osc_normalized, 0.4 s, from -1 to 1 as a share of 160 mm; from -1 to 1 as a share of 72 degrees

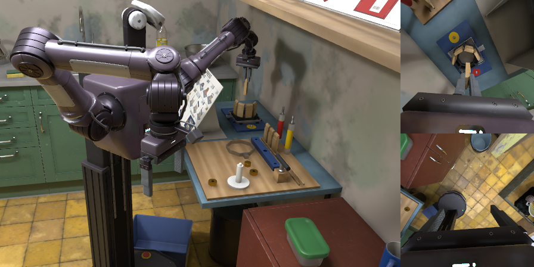R 405 -311 337, 0 0 -100, 0 -100 0, 110. L 117 768 230, -1 8 -100, -99 -15 0, 9. Base. Camera 850 -908 842, -45 77 -46, 85 53 5

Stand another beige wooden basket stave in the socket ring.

[0.003, -0.004, -0.002, 0.000, 0.000, 0.000, -1.00, -0.237, -0.018, -0.410, -0.002, 0.003, -0.090, 1.00, 0.000, 0.000, 0.000]
